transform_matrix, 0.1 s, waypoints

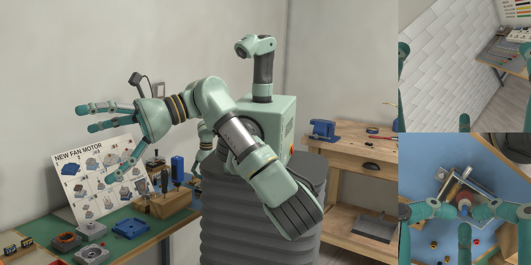R 350 -364 72, 2 1 -100, 21 98 2, 21, tips 0 -20 131, 16 10 131, -15 9 131. L 205 618 565, 74 60 -29, 63 -77 0, 142, tips 0 82 147, 71 -41 147, -71 -41 147. Base. Camera -249 1225 793, 35 -89 -28, -93 -37 0
right matrix: -0.977 0.211 0.015 0.350 0.211 0.977 0.013 -0.364 -0.012 0.016 -1.000 0.072; gripper: 0.021; thumb: 0.000 -0.020 0.131; index: 0.016 0.010 0.131; middle: -0.015 0.009 0.131
left matrix: 0.228 0.632 0.741 0.205 0.185 -0.775 0.605 0.618 0.956 -0.001 -0.293 0.565; gripper: 0.142; thumb: 0.000 0.082 0.147; index: 0.071 -0.041 0.147; middle: -0.071 -0.041 0.147
base: 0.000 0.000 0.000

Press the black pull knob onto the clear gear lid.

right matrix: -0.966 0.165 0.199 0.444 0.156 0.986 -0.057 -0.355 -0.206 -0.024 -0.978 0.080; gripper: 0.025; thumb: 0.000 -0.021 0.133; index: 0.017 0.010 0.131; middle: -0.017 0.010 0.132
left matrix: 0.226 0.632 0.741 0.205 0.184 -0.775 0.605 0.619 0.957 0.000 -0.292 0.565
